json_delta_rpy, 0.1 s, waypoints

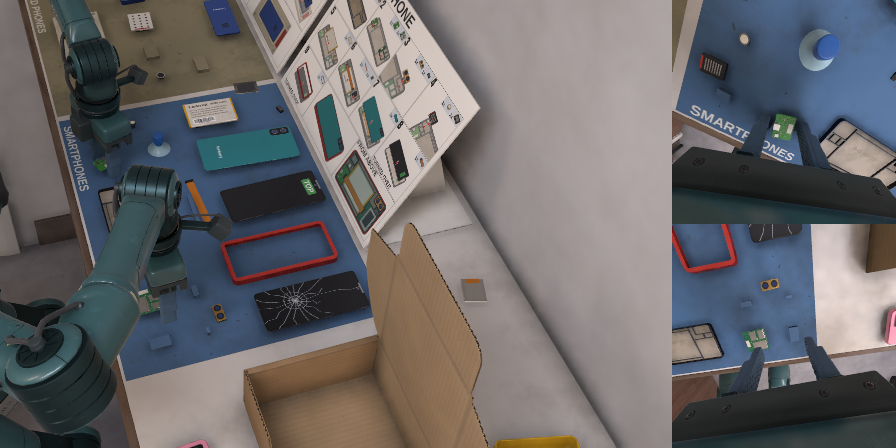R 336 -211 87, 0 -1 -100, 7 -100 1, 57. L 324 143 12, -2 0 -100, 32 -95 -1, 40. Base. Camera 210 -1015 1151, 28 60 -75, 94 -35 8

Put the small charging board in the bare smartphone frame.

{"right": {"position": {"x": -0.2, "y": 0.0, "z": 0.4}, "rotation": {"roll": -0.1, "pitch": 0.0, "yaw": -0.2}}, "left": {"position": {"x": 0.2, "y": 0.3, "z": -0.3}, "rotation": {"roll": 0.0, "pitch": -0.1, "yaw": 0.1}, "grip": 0.37}, "base": {"forward": -0.1, "left": -0.1, "turn_left": 0.0}}
